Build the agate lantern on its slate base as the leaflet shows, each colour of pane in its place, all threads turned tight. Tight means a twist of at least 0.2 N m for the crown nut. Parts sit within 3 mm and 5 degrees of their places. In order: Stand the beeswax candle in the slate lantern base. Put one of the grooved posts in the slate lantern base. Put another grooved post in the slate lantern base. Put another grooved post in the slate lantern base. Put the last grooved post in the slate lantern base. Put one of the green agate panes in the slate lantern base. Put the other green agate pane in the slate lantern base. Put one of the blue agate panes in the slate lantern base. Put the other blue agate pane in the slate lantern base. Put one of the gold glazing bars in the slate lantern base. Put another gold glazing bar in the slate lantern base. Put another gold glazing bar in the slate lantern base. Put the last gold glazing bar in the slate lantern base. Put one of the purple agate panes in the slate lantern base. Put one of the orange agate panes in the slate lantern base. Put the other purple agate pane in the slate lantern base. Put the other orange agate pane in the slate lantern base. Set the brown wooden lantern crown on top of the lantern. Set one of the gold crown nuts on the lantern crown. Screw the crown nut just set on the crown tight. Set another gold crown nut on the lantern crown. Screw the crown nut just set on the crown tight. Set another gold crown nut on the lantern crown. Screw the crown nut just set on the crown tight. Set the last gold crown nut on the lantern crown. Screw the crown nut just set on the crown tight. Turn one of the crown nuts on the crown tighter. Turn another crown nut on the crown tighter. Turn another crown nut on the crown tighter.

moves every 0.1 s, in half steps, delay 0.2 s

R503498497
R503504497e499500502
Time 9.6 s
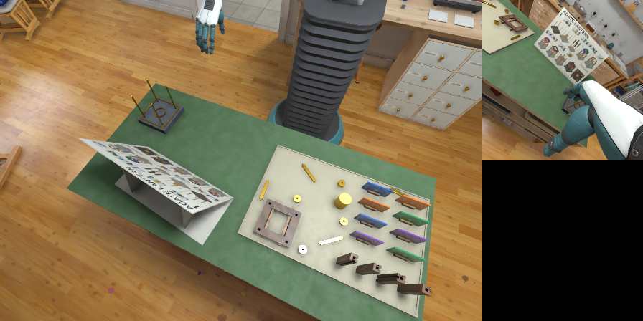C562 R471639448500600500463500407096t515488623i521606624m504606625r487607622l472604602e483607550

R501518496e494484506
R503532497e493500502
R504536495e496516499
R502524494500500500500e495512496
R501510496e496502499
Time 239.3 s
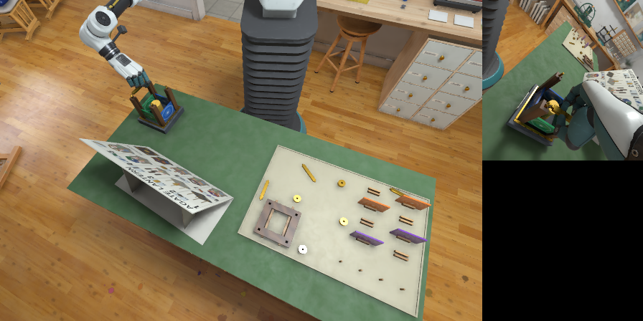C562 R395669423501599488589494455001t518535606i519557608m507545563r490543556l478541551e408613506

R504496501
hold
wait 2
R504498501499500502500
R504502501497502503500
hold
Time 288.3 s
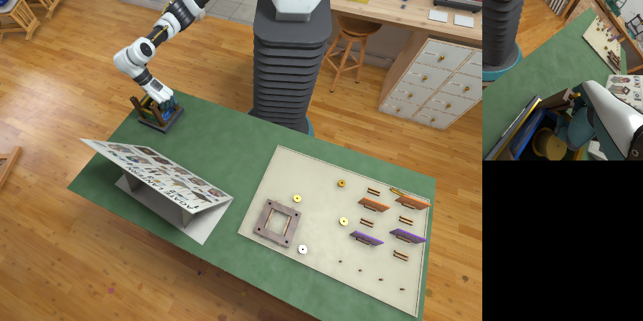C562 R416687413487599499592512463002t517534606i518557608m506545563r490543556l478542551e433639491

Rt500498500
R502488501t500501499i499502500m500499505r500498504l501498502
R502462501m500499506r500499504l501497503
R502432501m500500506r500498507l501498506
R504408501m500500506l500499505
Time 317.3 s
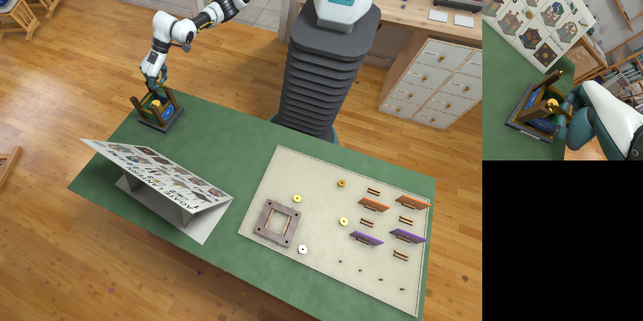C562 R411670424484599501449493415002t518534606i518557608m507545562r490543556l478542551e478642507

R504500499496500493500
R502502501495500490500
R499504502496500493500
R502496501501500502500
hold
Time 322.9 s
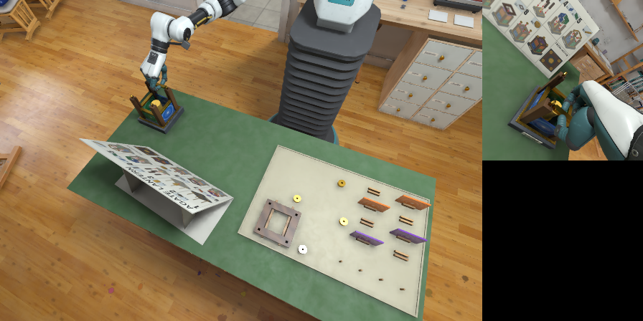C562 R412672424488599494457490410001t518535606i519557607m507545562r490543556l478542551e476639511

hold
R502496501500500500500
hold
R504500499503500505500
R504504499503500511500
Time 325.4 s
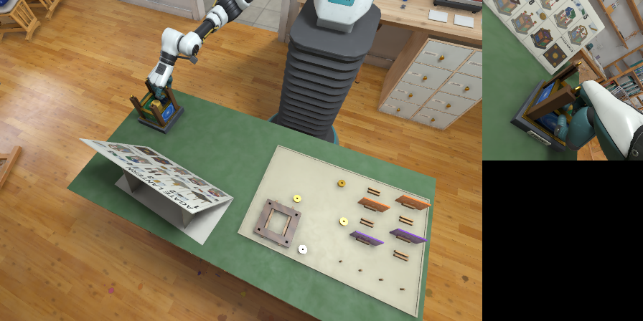C562 R412685424478597489459480411001t517535606i519557607m507545562r490543556l478542551e482646514

R504506501
R504508501
R504506501
R504502501
hold
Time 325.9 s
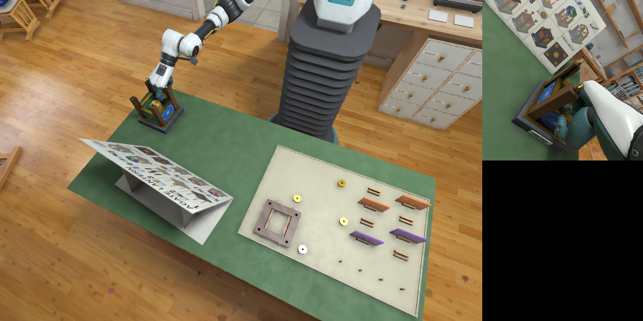C562 R412686424478597489459480411001t517535606i519557607m507545562r490543556l478542551e482646513

hold
Rt500503499i501496498
Rt500499500i500499500
Rt500498500i500502500
Rt500497500i500503500
Rt500497500
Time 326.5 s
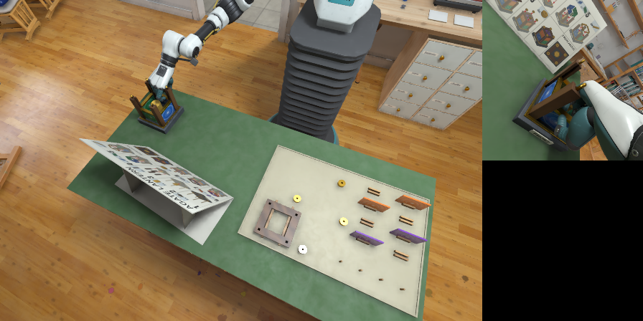C562 R412687424478597489459480411002t517534606i519557607m507545562r490543556l478542551e483647513

Rt500499500
R502480501
R502448501i499502500m500499505r500498503l500498504
R502414501m500498507r500499503l500499503
R502390499m499499508r500498506l501498506
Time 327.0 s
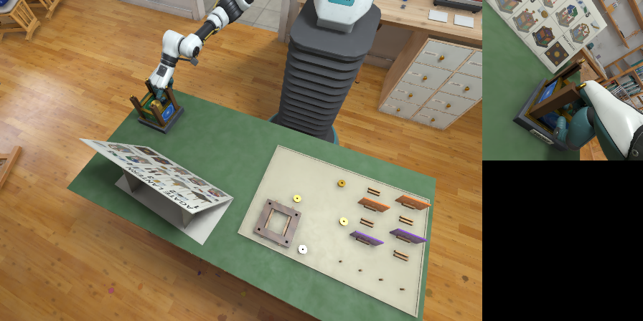C562 R412686424478597489459481411006t517531606i518560607m507545562r490543556l478542551e482646514

R502392499m499500506r500499503l500499502
R502410501t500500501m500500505l501498503
R504444501m500500502r500500502l501499503
R504474499m500500502
Rr500500502
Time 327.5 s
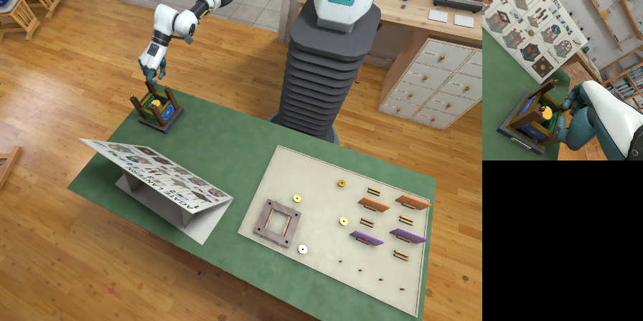C562 R412662424477597489459480411006t517532606i518563608m506543572r490541561l478539556e474631519

Rr500500502l500500501
R502498501m500500501r500500502l500500501
Rt500499501i500501502m500500501
Rt501492509i499510511m499501510
Rt501480516i499524517m498515535
Rt501465516i502536514m498537548r500499501
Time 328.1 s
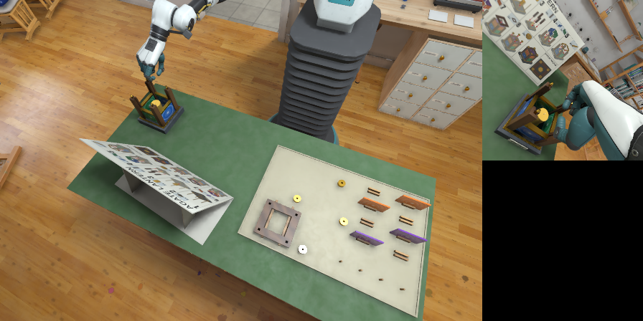C562 R412659424478597489459480411006t517531607i518563608m506543574r490541565l479539559e473629519

Rt498467508i506531505m499558539
Rt498477501m501544518
Rt497489498i505507499m502527502
Rt498495499m502512500
Ri501501500m501508500
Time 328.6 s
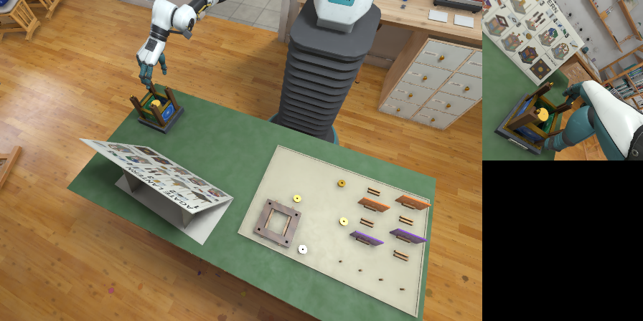C562 R412659424478597489459481411090t517493624i522603625m504594626r490540566l479539559e473629519

Rt500499500
hold
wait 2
B500500503
B501501510
B502502518
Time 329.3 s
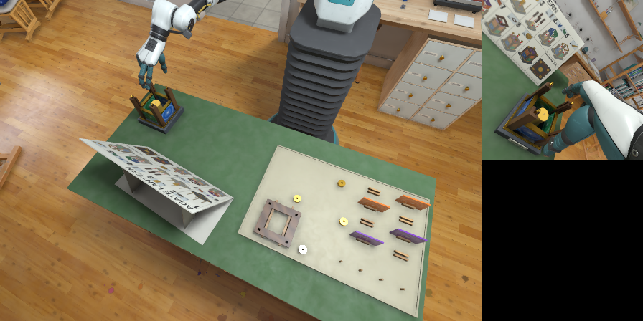C562 R412659424478597489459480411096t515488623i524606624m506606626r490540566l479539559e473629519

B503503525
B504504532
B504505539
B504506547
B505507553
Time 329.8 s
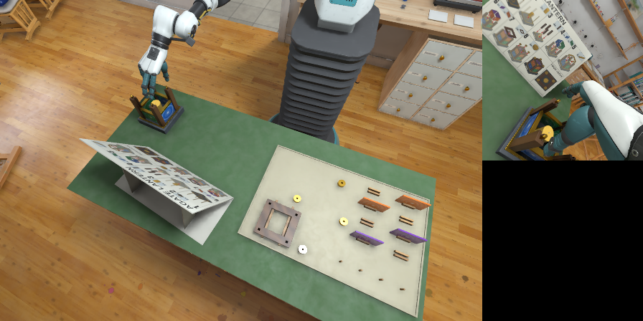C562 R417659410479597487466480408096t515488623i524606624m506606626r490540566l479539559e471629509

B506508558
B507509565
B507509570
B507509572
B507510576
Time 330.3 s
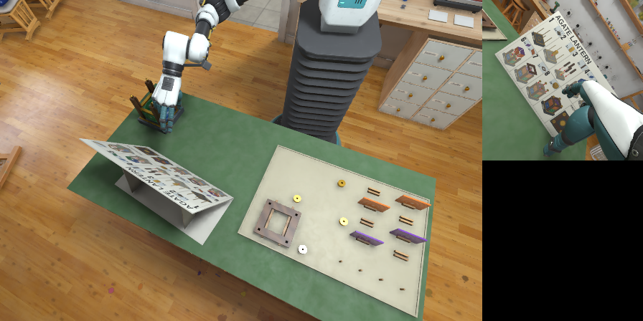C562 R439659372482597483486480403096t515488623i524606624m506606626r490540566l479539559e471629480

B508511580
B508510580
B508510582
B508511583
B508511583
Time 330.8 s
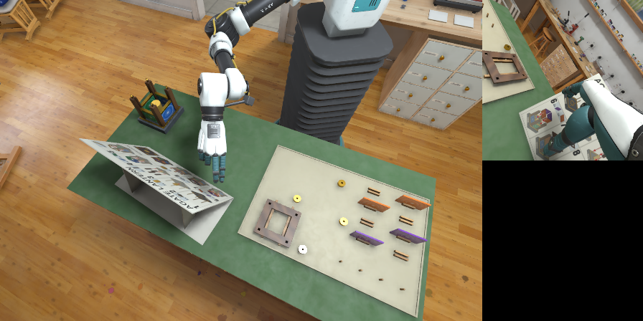C562 R481659327487597479514481403096t515488623i524606624m506606626r490540566l479539559e480629441

B508511583
B508511582
B508511580
B508510576
B507509574
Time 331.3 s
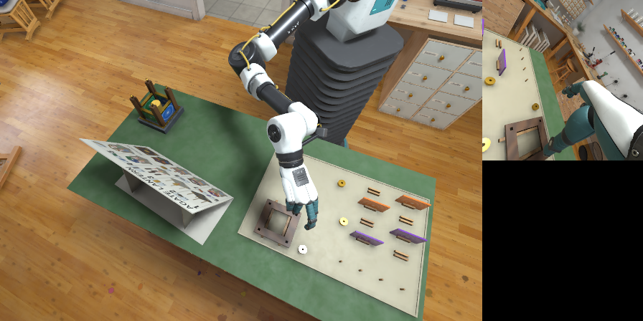C562 R538659295495597476544481412096t515488623i524606624m506606626r490540566l479539559e503629403

B507509570
B506508564
B506508560
B505507553
B505506547
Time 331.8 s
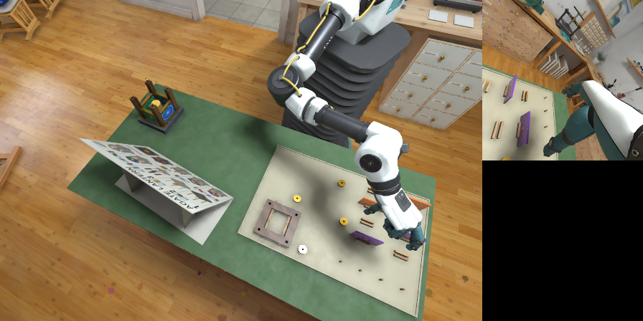C562 R594659283501597475566481427096t515488623i524606624m506607626r490540566l479539559e531629377

B504505540
B503504533
B503503526
B502502519
B501502511
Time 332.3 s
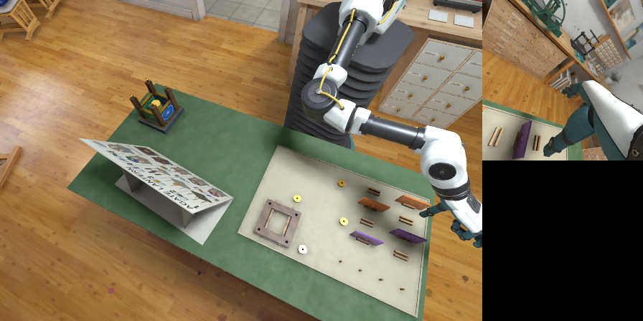C562 R630659283505597476577481439096t515488623i524606624m506607626r490540566l479539559e552629365

hold
hold
hold
hold
hold
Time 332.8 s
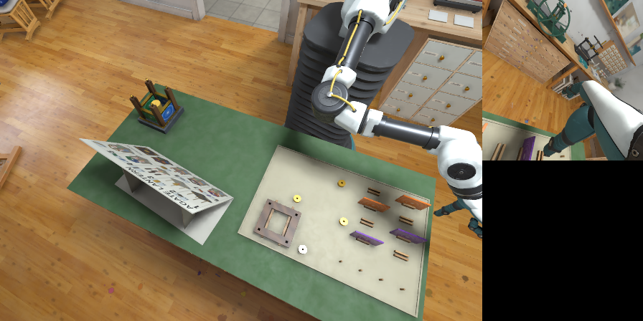C562 R638659284506597476579481442096t515488623i524606624m506607626r490540566l479539559e557629363

R501496502
hold
hold
R497498503502510501500t500502501i500497501m500497500
R493502502504520501500t500511501i500485501m500488499
R491504501504526501500m500488500
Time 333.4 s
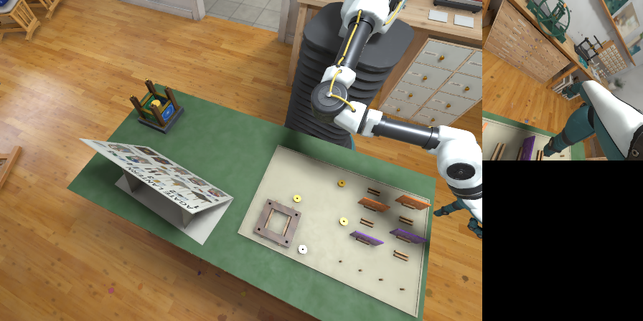C562 R637659284506597476579481442096t515488623i524606624m506606626r490540566l479539559e556629363

R493504502504526501500t500513501i500489500m500488500
R493502502504528501500t500512500i500490500m500488500
R491502501504528499500t500512500i500488500m500488500
R491502503504528499500t500511500i500489500m500488500
R491502501504526501500t500511500i500489500m500488500
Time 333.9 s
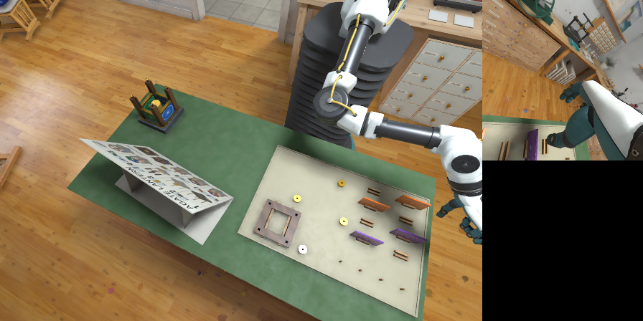C562 R635661284500598480563484424067t515505625i524586626m506588625r490540566l479539559e560635365

R491504501504526501500t500510500i500488500m500488500
R491504501506526500500t500509500i500487500m500488500
R491504501506526500500t500510500i500488500m500488500
R491504501504528499500t500510500i500494500m500495500
R491504503504528499500t500510500i500496500m500494500
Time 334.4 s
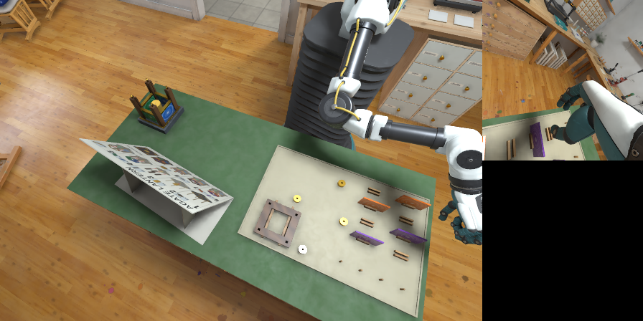C562 R632663284496599485542488410033t515520625i524567626m506570626r490540566l479539559e566641366

R491504503504526499500t500502499i500497499m500497499
R489504501502526499500t500505498i499495498m500494498r500500498l500501499
R489506501502528499500t500502499i500499499m500499499r499500500l500501500
R491506501505528497500t500507499i500498500m500498500r500500499l500500499
R491508501505528497500t501511498i500496499m500497499r500500497l500500497
